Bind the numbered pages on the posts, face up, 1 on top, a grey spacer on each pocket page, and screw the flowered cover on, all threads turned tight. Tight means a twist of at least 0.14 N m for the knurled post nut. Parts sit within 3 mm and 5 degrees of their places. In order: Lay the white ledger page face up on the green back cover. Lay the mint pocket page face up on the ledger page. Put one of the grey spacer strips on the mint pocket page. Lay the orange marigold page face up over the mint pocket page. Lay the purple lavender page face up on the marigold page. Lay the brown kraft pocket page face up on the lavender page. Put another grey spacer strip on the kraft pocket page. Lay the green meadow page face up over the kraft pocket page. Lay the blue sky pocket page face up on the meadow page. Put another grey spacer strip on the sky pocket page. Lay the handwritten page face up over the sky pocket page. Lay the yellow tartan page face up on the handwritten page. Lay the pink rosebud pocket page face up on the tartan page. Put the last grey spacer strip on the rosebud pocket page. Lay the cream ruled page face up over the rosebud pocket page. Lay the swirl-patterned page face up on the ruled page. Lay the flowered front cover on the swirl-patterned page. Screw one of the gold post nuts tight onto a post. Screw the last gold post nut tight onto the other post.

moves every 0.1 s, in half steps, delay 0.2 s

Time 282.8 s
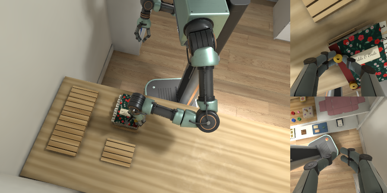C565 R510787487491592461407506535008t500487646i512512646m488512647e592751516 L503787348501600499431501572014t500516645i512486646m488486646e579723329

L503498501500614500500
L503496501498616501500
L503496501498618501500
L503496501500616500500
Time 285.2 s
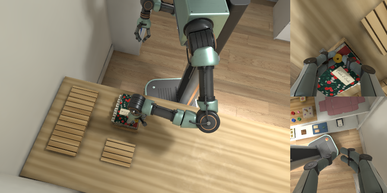C565 R509787487491592461407506535008t500487646i512512646m488512647e592751516 L503787348500600501415501447014t500516645i512485646m488486646e579721327

L501496502500526500500t500501500i500499500m500499500
Lt500502500i500498500m500498500
L501496502500494500500t500503500i500497500m500497500
L501498502500472500500t500503500i500496500m500496500
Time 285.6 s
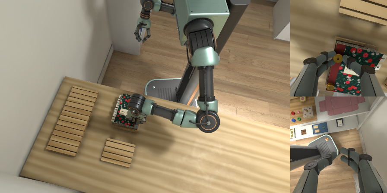C565 R510787487491592461407506535008t500487646i512512646m488512647e592751516 L503787348500600500400500506016t500518646i512484647m488485647e579722328

L501498502500444500500
L503498501498416501500
L503498501498394501500
L503498501501384502500i500499500m500499500
